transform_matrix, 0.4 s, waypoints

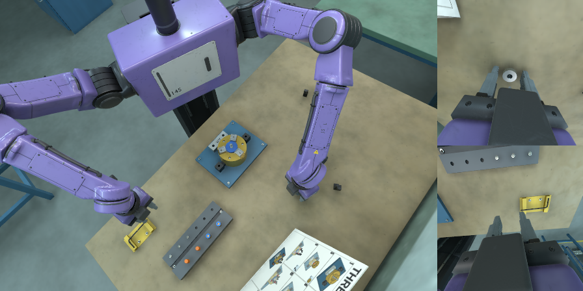R 400 -311 131, 0 0 -100, 45 -89 0, 40. L 537 152 17, 1 0 -100, -99 -12 -1, 49. Base. Camera 678 -68 898, -44 6 -90, 43 89 -15
right matrix: 0.891 0.455 0.000 0.400 0.455 -0.891 -0.002 -0.311 -0.001 0.001 -1.000 0.131; gripper: 0.040
left matrix: 0.121 -0.993 0.006 0.537 -0.993 -0.121 0.002 0.152 -0.002 -0.007 -1.000 0.017; gripper: 0.049
base: 0.000 0.000 0.000

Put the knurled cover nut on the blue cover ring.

right matrix: 0.891 0.455 0.000 0.400 0.455 -0.891 -0.002 -0.311 -0.001 0.002 -1.000 0.131
left matrix: 0.121 -0.993 0.007 0.537 -0.993 -0.121 0.002 0.152 -0.001 -0.007 -1.000 0.018; gripper: 0.023
